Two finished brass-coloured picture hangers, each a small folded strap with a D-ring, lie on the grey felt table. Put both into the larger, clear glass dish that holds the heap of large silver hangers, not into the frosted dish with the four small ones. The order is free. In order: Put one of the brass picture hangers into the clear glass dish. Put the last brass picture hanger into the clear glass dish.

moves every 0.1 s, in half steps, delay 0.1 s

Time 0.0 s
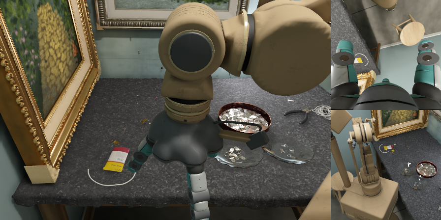C534 R510581323500600500430500429133t500420620i570540620m430540620e607485312

hold
R500504500
R500516500e500516500
R500526500e503530500
R500524500e503530500
R500512500e503514500
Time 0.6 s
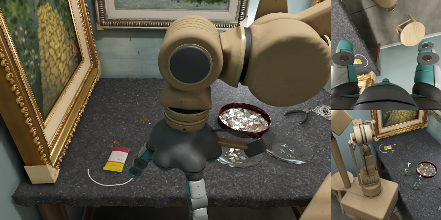C534 R509585323500600500430500429133t500420620i570540620m430540620e607488312

hold
hold
hold
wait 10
R495502512t500503500i497498500m503498500
R489506525t500507500i494497500m506497500
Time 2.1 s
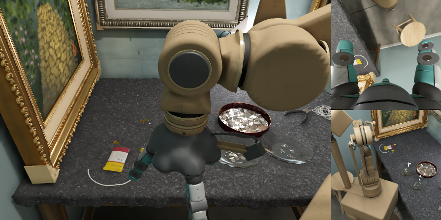C534 R509586323500600500430500429133t500420620i569540620m431540620e607490312

R480510541500502500500t500510500i492495500m508495500
R473514556t500511499i491495499m509495499
R463520574500502500500t500511499i491495499m509495499
R457524587500502500500t500511499i491495499m509495499
R456526591500504500500t500511500i491495500m509495500
